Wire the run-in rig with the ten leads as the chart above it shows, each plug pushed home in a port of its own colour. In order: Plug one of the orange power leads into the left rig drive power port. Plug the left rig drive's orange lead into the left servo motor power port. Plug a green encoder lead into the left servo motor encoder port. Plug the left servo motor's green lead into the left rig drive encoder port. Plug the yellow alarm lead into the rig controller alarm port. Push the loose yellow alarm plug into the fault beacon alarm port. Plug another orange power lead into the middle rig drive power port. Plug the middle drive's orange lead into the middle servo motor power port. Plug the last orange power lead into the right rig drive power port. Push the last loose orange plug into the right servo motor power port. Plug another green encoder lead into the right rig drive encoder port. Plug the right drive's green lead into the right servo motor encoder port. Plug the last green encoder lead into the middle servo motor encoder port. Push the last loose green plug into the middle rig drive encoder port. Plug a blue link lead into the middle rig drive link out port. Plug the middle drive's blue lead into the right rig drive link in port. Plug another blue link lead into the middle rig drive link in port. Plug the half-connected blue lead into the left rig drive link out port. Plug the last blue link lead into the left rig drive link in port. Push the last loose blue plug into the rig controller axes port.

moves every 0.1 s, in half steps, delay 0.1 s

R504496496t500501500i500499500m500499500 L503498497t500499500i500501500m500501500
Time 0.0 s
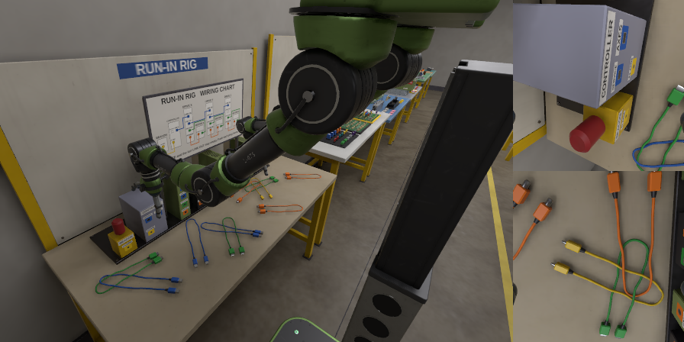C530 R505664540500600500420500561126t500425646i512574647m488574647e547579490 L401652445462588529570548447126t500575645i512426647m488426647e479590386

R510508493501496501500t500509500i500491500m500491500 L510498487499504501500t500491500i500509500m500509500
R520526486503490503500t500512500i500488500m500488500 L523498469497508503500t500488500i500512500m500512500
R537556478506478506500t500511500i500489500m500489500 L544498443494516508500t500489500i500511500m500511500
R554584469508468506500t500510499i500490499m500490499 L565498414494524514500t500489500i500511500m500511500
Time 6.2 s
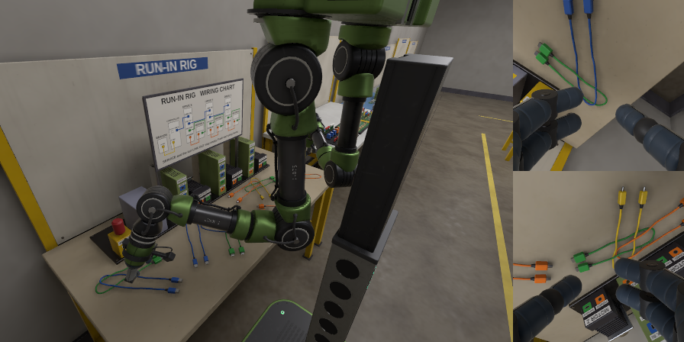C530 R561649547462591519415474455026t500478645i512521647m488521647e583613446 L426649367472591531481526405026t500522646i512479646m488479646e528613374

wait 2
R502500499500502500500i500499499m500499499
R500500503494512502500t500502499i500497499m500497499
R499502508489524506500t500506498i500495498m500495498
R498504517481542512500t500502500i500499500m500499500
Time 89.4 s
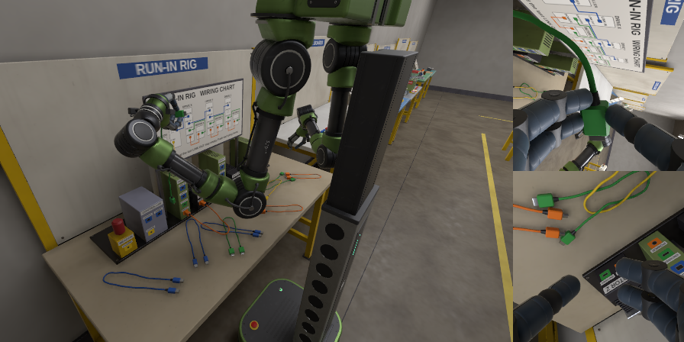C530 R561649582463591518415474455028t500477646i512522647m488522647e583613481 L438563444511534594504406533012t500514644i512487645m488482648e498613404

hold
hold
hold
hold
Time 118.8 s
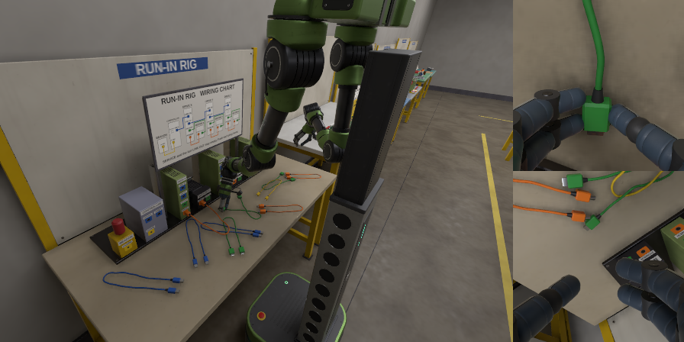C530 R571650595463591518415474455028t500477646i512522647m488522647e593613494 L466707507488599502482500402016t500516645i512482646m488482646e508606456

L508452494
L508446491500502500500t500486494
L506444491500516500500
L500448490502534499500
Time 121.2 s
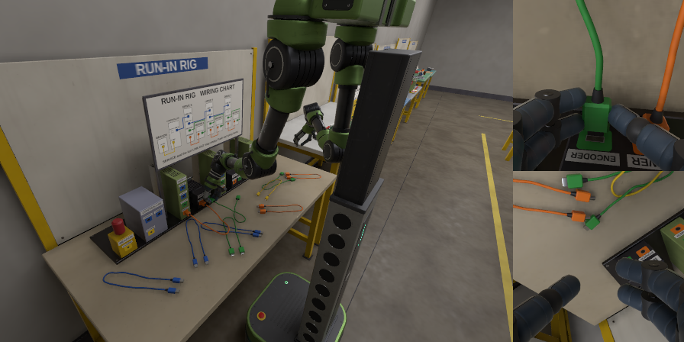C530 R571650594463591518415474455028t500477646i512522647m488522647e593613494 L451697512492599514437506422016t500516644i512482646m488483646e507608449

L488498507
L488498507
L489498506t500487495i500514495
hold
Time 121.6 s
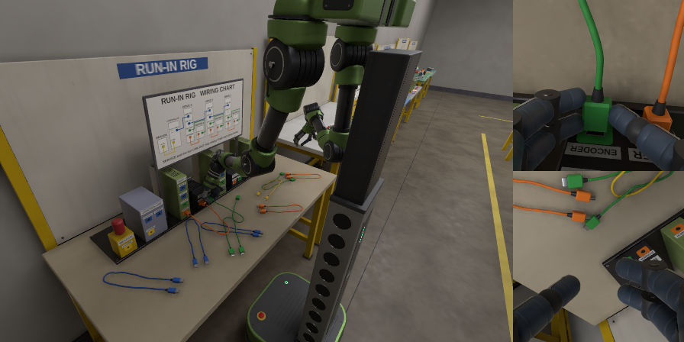C530 R572649594463591518415474455028t500477646i512522647m488522647e593613494 L450697513492599513437506422016t500516644i512482646m488482646e506607451

hold
hold
hold
L489498508
L486498511
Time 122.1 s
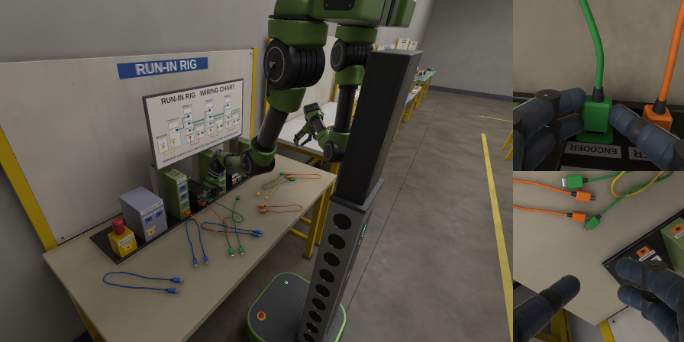C530 R572650594463591518415474455028t500477646i512522647m488522647e593613494 L450698513493599513437506422016t500516644i512482646m488482646e506607452

L481496514
L481496514
L481496514
L487498510
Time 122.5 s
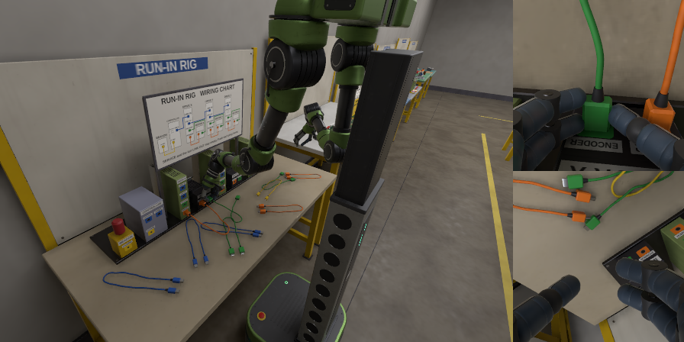C530 R572649594463591518415474455028t500477646i512522647m488522647e593613494 L448697514493599513437506422016t500516644i512482646m488483646e504606453

L494498505504500502500t500485494i500513496m500512496
L500498500
L505498496
L506498495
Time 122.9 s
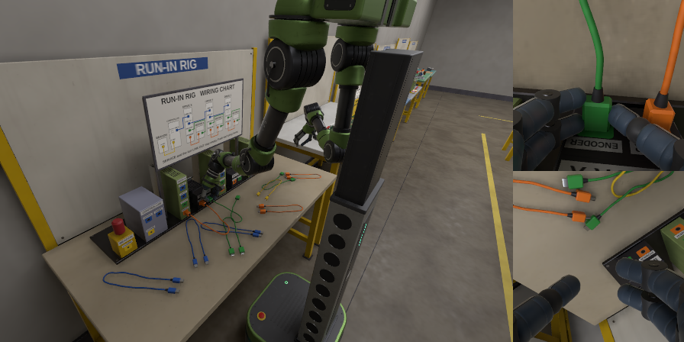C530 R572649594463591518415474455028t500477646i512522647m488522647e593613494 L449697514492599514437506423016t500516644i512482646m488482646e505607452

L506498495
hold
Lt500487495i500511496m500511496
Lt500489496i500509497m500509497
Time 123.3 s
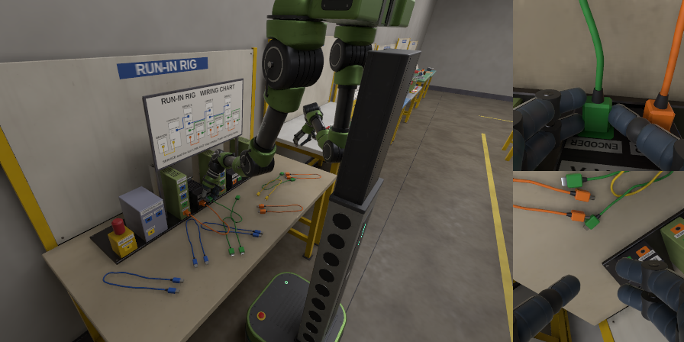C530 R571650595463591518415474455028t500477646i512522647m488522647e593613494 L449697514492599515437506422016t500516644i512482646m488482646e506608451

Lt500487495i500510496m500511496
Lt500485494i500512496m500512496
Lt500488496i500509497m500510497
L503498498t500496499i500503499m500503499
L502498499t500501500i500499500m500499500
L500498500t500502500i500498500m500498500
Lt500503500i500497500m500496500
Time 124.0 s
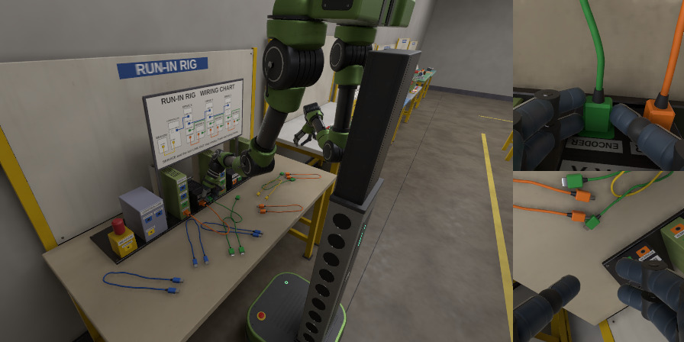C530 R571649594463591518415474455028t500477646i512522647m488522647e593613493 L449697514492599514437506422020t500518645i512481646m488481647e506607451

Li500497500
Lt500502500i500498500
Lm500498500
hold
L502496496
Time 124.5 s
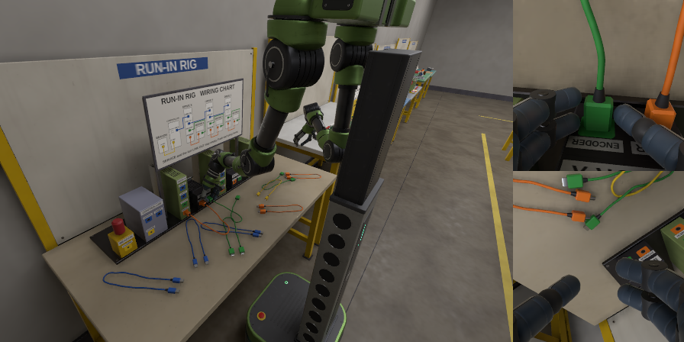C530 R571650595463591518415474455028t500477646i512522647m488522647e593613494 L449697514492599514437506423025t500521645i512478646m488478647e506607451

L508484491
L518472487m500499500
L536462485t500501500
L553458488500504500500t500502500
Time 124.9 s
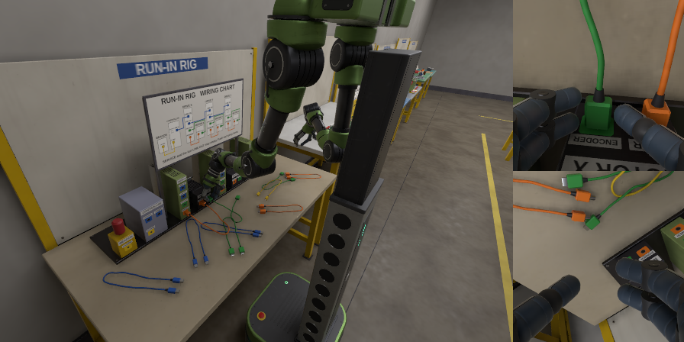C530 R571650595463591518415474455028t500477646i512522647m488522647e593613494 L451694513492599514437506422026t500521645i512478646m488477647e508609448

L567466503498524501500i500499500
L573478521494548502500t500502500
L572488536492570503500
L569494543492584503500t500502500i500499500
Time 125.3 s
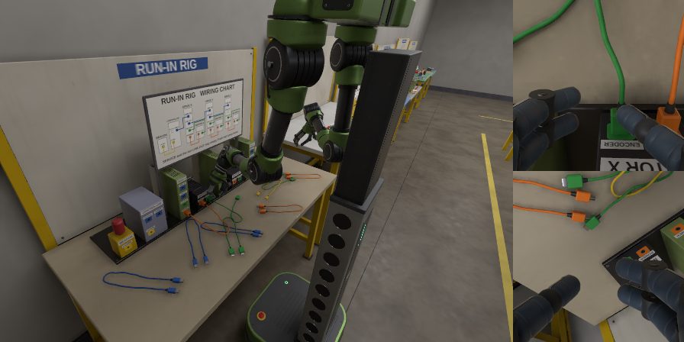C530 R571649594463591518415474455028t500477646i512522647m488522647e593613494 L461690515494599514423504436029t500523645i512478646m488477647e514611443

L566496545495592504500
L565498547495596504500
L565498547498598504500
L565500547500594503500
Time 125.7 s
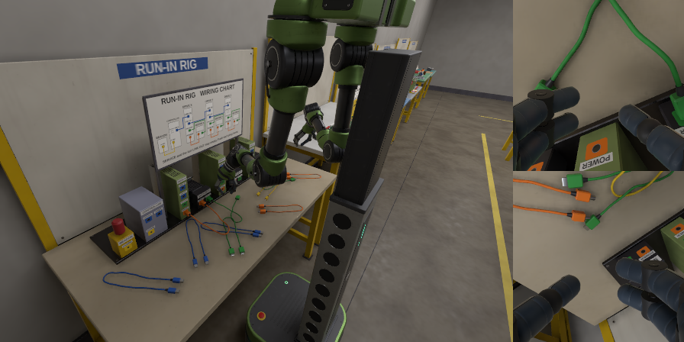C530 R571650595463591518415474455028t500477646i512522647m488522647e593613494 L472689522499599512402501481031t500525645i512477646m488477647e517612440

L569510549500578503500
L567520550501556502500
L554534539501534502500
L536542525
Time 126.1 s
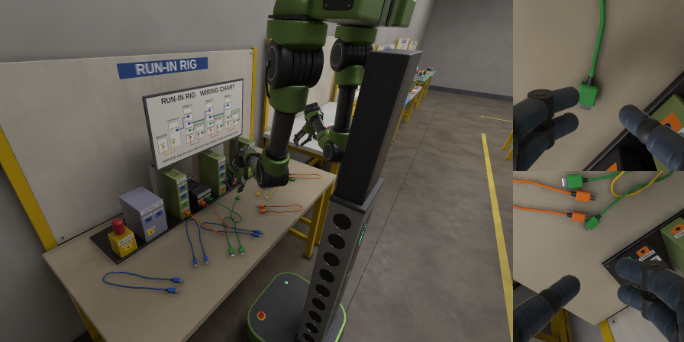C530 R571650594463591518415474455028t500477646i512522647m488522647e593613494 L482692530502599511401500517031t500525645i512477646m488477647e519612440

L518534511
hold
hold
hold
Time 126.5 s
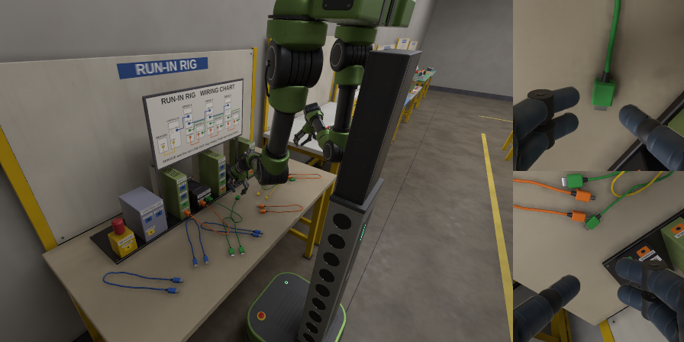C530 R571650595463591518415474455028t500477646i512522647m488522647e593613494 L484697532502599512402500520031t500525645i512477646m488477647e519612443

hold
L497514500502504499500
L494530502502508499500
L491542502
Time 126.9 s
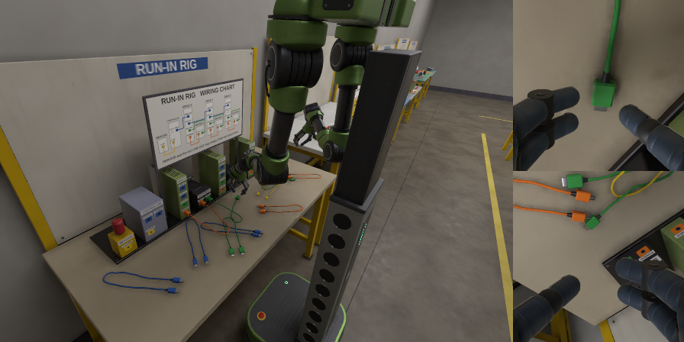C530 R571650595463591518415474455028t500477646i512522647m488522647e593613494 L484698532503599512402500521031t500525645i512477646m488477647e519612443

L492544503500506500500
L496542501500504500500
L499536498t500497500i500504500m500504500
L500526497t500496500m500505500
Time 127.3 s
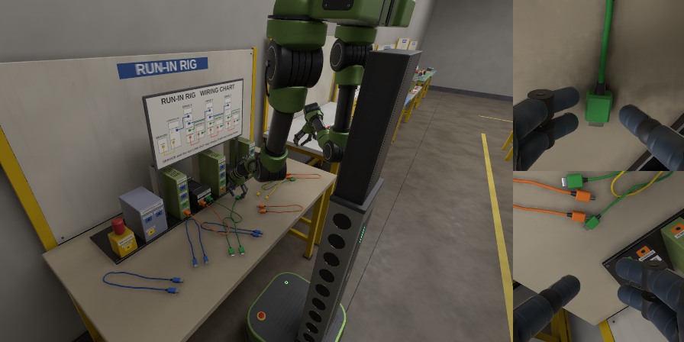C530 R571650595463591518415474455028t500477646i512522647m488522647e593613494 L483705533503599512403500524030t500524645i512477646m488478647e517610447

Lt500496500i500504500m500505500
Lt500496500i500504500m500505500
Lt500496500i500504500m500505500
Lt500496500i500504500m500505500
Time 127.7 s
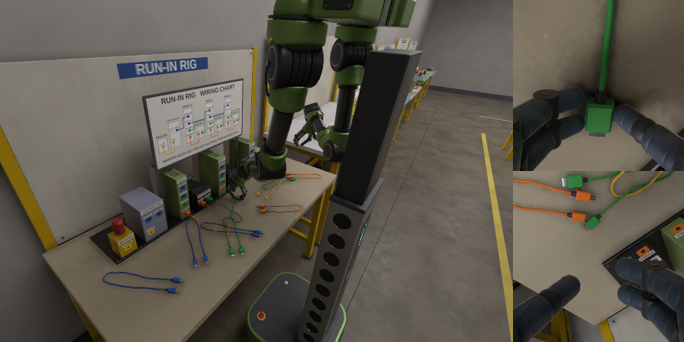C530 R572650594463591518415474455028t500477646i512522647m488522647e593613494 L483707532503599512403500524020t500520645i512482646m488483647e517610448

L499502498t500501500i500504500m500500499
Li500504500m500500499
Lt500496499i500501500m500505499
L500500497t500488496i500505498m500510497
L504484492t500482493i500510496m500514495
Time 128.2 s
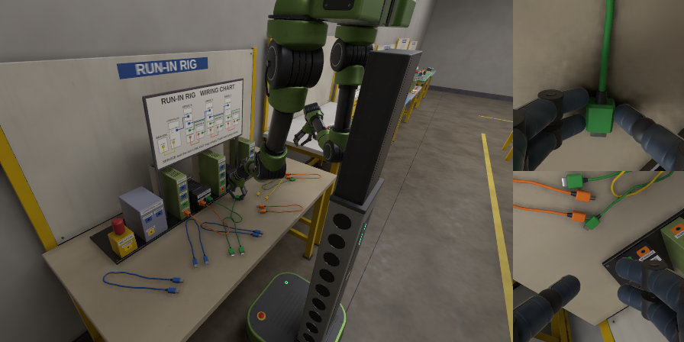C530 R571650595463591518415474455028t500477646i512522647m488522647e593613494 L483707532503599512403500524018t500520645i512484646m488484647e517610448

L508468487t500483493i500511496m500514495
L512452479i500511496m500515494
L513448470m500515494
L511446464500496500500
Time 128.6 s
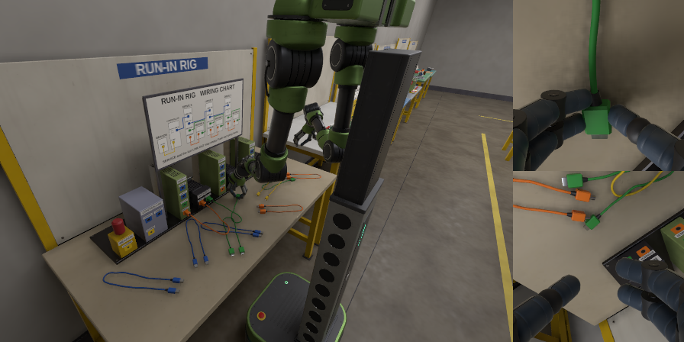C530 R571650595463591518415474455028t500477646i512522647m488522647e593613494 L484702531503599512403500524013t500516644i512487645m488484647e519612442

L508444454500490500500
L506436438499476498500
L504428418497462500500
L495422396497448500500
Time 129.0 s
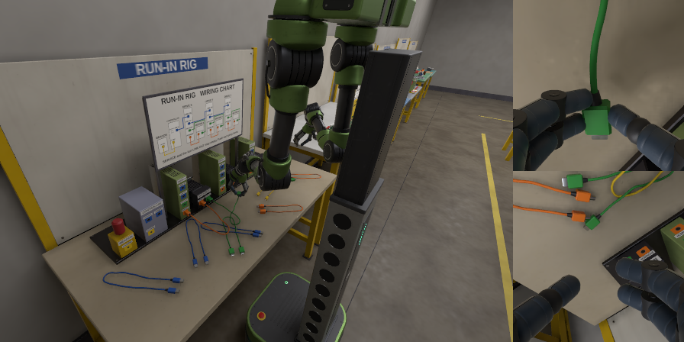C530 R571650595463591518415474455028t500477646i512522647m488522647e593613494 L485693524502599512402500517013t500516644i512487645m488484647e521614432

L484424378497440500500
L463440366497434500500
L440460363497432500500
L420478362497432500500
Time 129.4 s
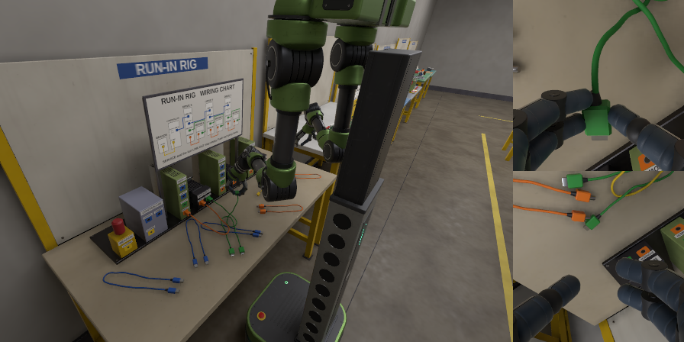C530 R571650594463591518415474455028t500477646i512522647m488522647e593613494 L482682506499599512401501486013t500516644i512487645m488484647e525614418

L408490366498432501500
L396498378498432501500
L386506390498432501500
L370510412500432503500
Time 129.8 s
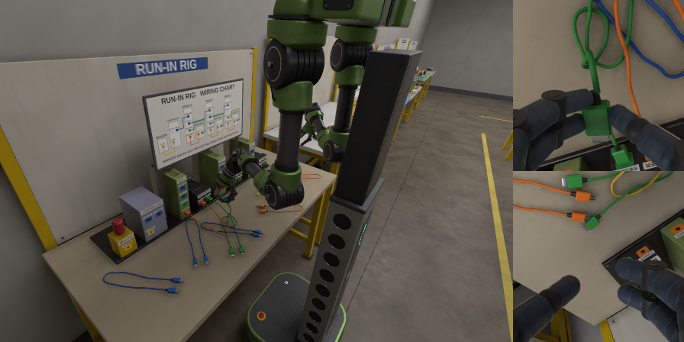C530 R571649594463591518415474455028t500477646i512522647m488522647e593613494 L467681486495599510412501452013t500515644i512487645m488484647e528614414

L359514435500436503500
L358518466500448503500
L367522492500462503500
L390518512
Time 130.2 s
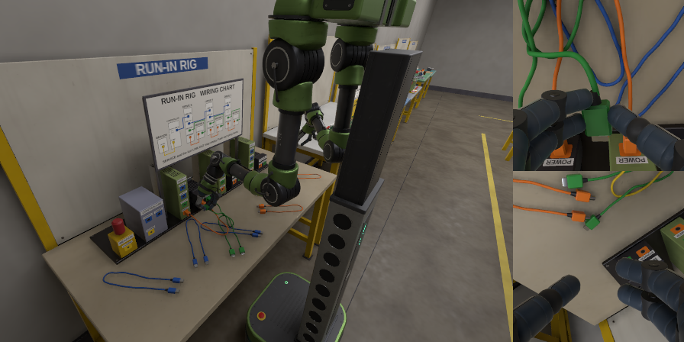C530 R571649594463591518415474455028t500477646i512522647m488522647e593613494 L446683476492599509433501426013t500516644i512487645m488484647e520614425

L420512522
L453504520
L478500511
hold
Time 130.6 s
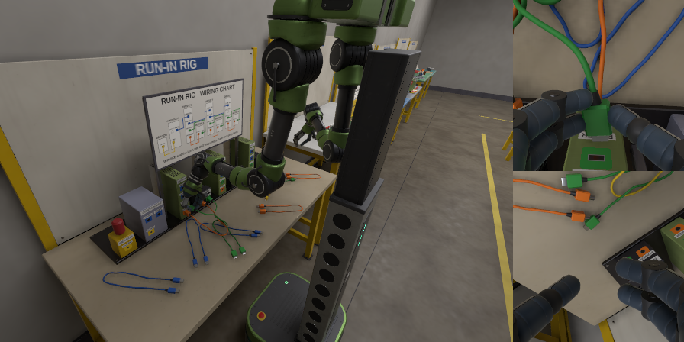C530 R571650595463591518415474455028t500477646i512522647m488522647e593613494 L434685479491599508437500422013t500516644i512487645m488484647e512613431

hold
hold
hold
hold
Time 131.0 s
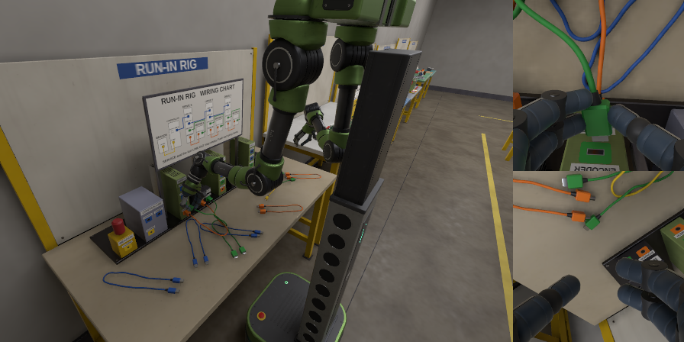C530 R571649594463591518415474455028t500477646i512522647m488522647e593613494 L433685479491599508437500422013t500515644i512487645m488484647e512613432

hold
hold
hold
hold
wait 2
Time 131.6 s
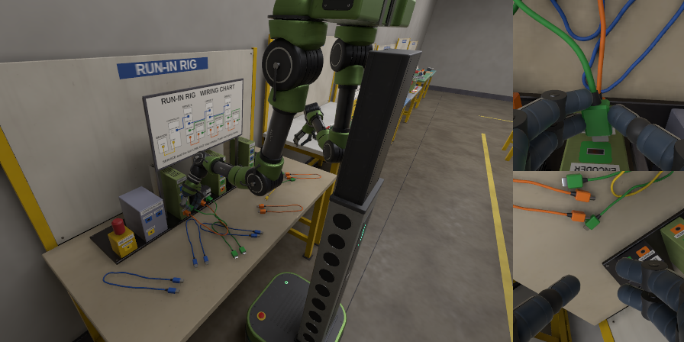C530 R571650594463591518415474455028t500477646i512522647m488522647e593613494 L433685480491599508437500422013t500515644i512487645m488484647e512613432

hold
hold
hold
hold
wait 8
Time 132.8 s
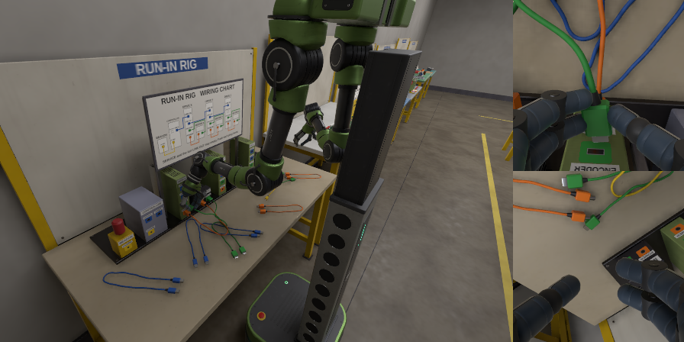C530 R571650594463591518415474455028t500477646i512522647m488522647e593613494 L433685480491599508437500422012t500515644i512487645m488485646e512613432

hold
hold
hold
hold
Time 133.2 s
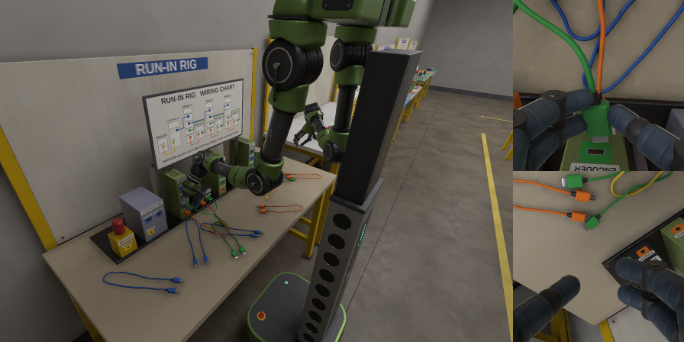C530 R571650594463591518415474455028t500477646i512522647m488522647e593613494 L433685480491599508437500422012t500515644i512487645m488485646e512613432

hold
hold
L496508478500498500500
L492516459
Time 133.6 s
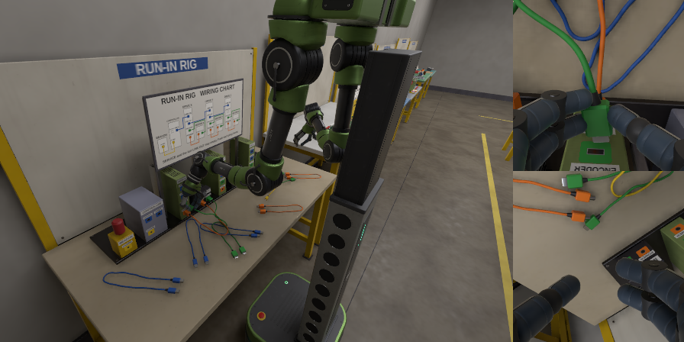C530 R571650594463591518415474455028t500477646i512522647m488522647e593613494 L433685479491599508438500422012t500515644i512487645m488485647e512613432

L485526434500496500500
L482532419
L481536407498496501500
L480538406498496501500
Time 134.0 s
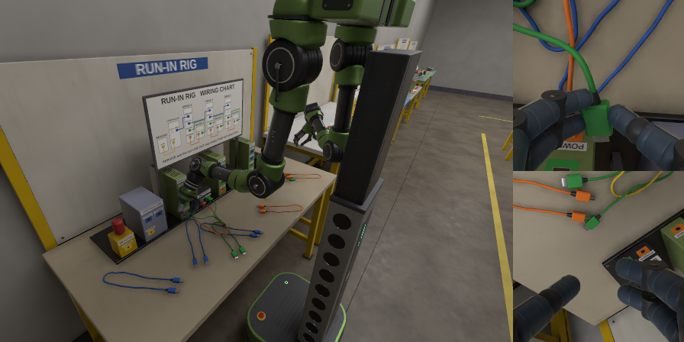C530 R571649594463591518415474455028t500477646i512522647m488522647e593613494 L430690468491599508439500421013t500515644i512487645m488484647e514614428

L481540404498496501500
L481542407498496501500
L480546410
L484552418
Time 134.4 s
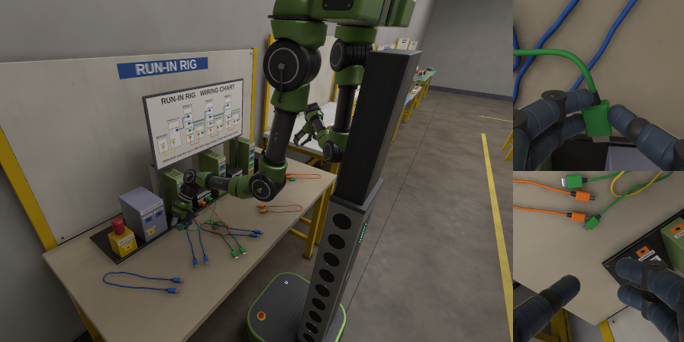C530 R571649594463591518415474455028t500477646i512522647m488522647e593613494 L427697454490599507441500419013t500515644i512487645m488484647e515614425

L488558437501498502500
L493558458
L496540478t500491496i500505498m500510496
Lt500499500i500498501m500502499
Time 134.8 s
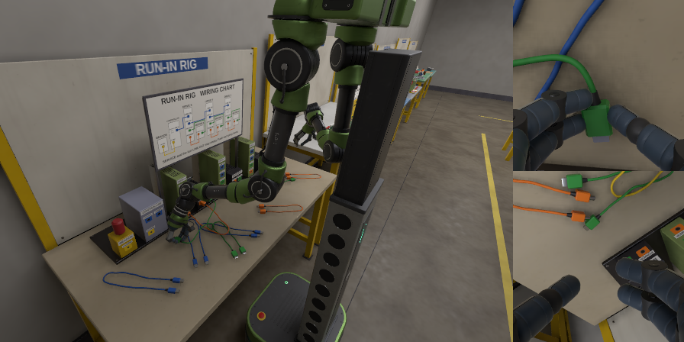C530 R571649594463591518415474455028t500477646i512522647m488522647e593613494 L425706446490599507441500419013t500516644i512487645m488484647e513614425

Lt500505502i500494502m500497500
Lt500506502i500493502m500496500
Lt500505501i500494501m500496500
Lt500504500i500496500m500498500
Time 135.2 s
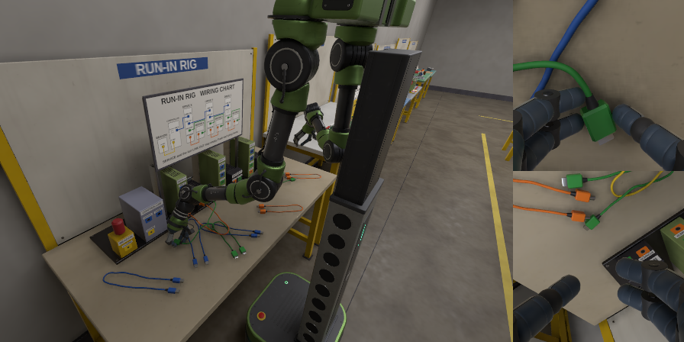C530 R571649594463591518415474455028t500477646i512522647m488522647e593613494 L425706445490599507441500419025t500521646i512479647m488480647e513614425

Lt500502500i500498500
Lt500499500
Li500501500
hold
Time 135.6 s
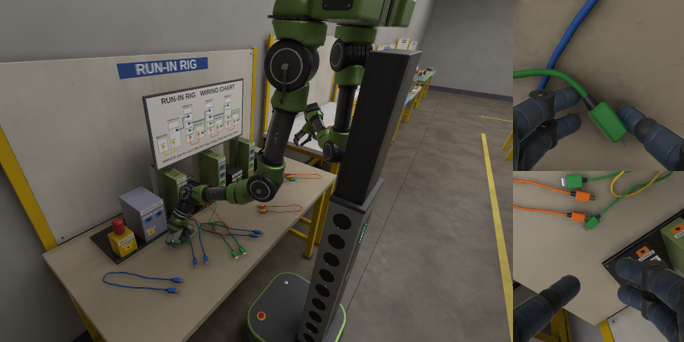C530 R571649594463591518415474455028t500477646i512522647m488522647e593613494 L425706445490599507441500419027t500522646i512477647m488479647e513614425

Li500502500
hold
Li500503500
hold
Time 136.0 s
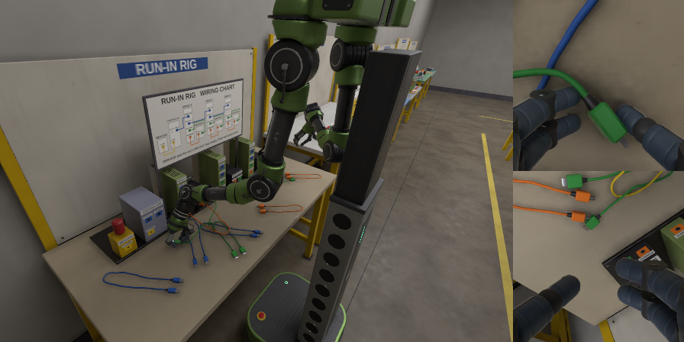C530 R571649594463591518415474455028t500477646i512522647m488522647e593613494 L425706445490599507441500419026t500522646i512478647m488479647e513614425

Li500503499
hold
hold
hold
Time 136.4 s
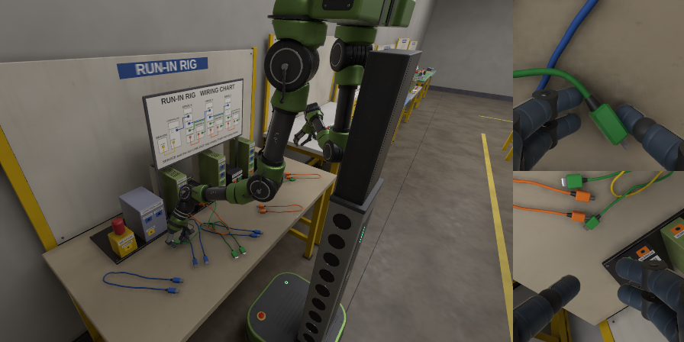C530 R571649594463591518415474455028t500477646i512522647m488522647e593613494 L425706445490599507441500419025t500522646i512480647m488479647e513614425

L502478499
L502458499
L502442499
L503440500
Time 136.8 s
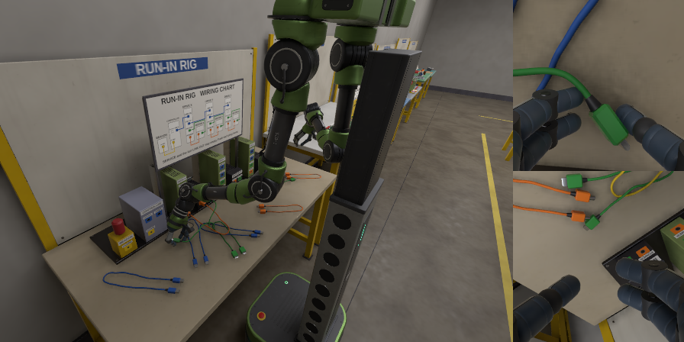C530 R571649594463591518415474455028t500477646i512522647m488522647e593613494 L425702445490599507441500419025t500522646i512480647m488479647e515614424

L502456499
hold
hold
L502496499
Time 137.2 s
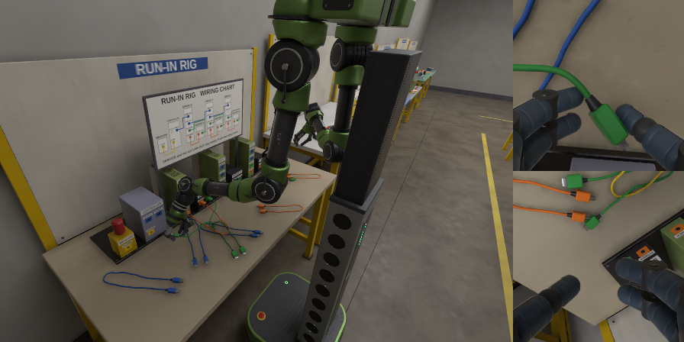C530 R571649594463591518415474455028t500477646i512522647m488522647e593613494 L425696445490599507441500419025t500522646i512480647m488479647e517614424

hold
hold
hold
L507496510500488497500t500503500i500498500m500497500
L513494520502472496500i500497500
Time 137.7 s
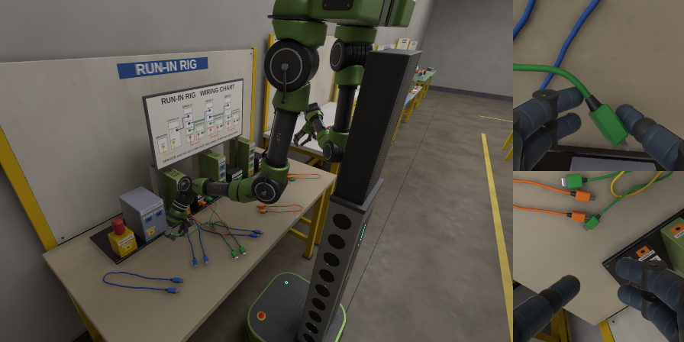C530 R571649594463591518415474455028t500477646i512522647m488522647e593613494 L425696445490599507442500419025t500522646i512480647m488479647e517614424

L521488539504450495500i500497500
L529486553506432495500i500498500
L538482564509416496500
L543480571512408499500
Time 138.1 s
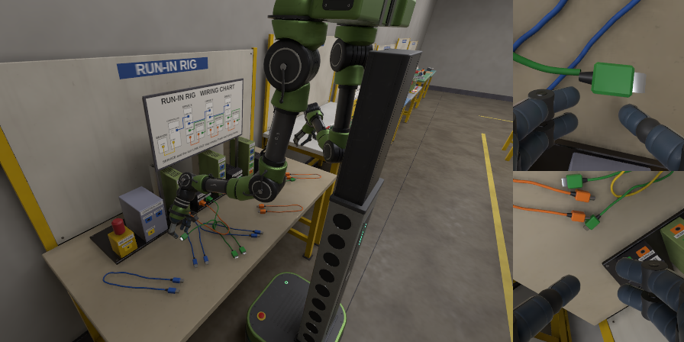C530 R571649594463591518415474455028t500477646i512522647m488522647e593613494 L428695451490599507465503406031t500525646i512477647m488477647e513614427

L545478574514402499500
L546478575516402501500
L546478575518400501500
L549480576520400500500
